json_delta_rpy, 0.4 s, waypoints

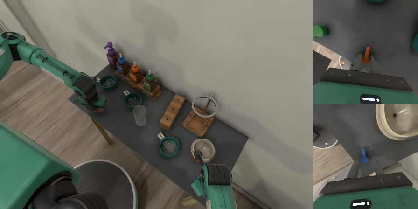R 337 -503 829, 0 0 -100, 87 -49 0, 42. L 416 89 797, 0 0 -100, 31 -95 0, 24. Base. Camera 175 -392 1617, 44 25 -86, 49 -87 0

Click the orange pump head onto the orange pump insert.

{"left": {"position": {"x": 9.7, "y": -2.8, "z": 39.3}, "rotation": {"roll": 0.1, "pitch": 0.1, "yaw": 6.7}, "grip": 0.10}}
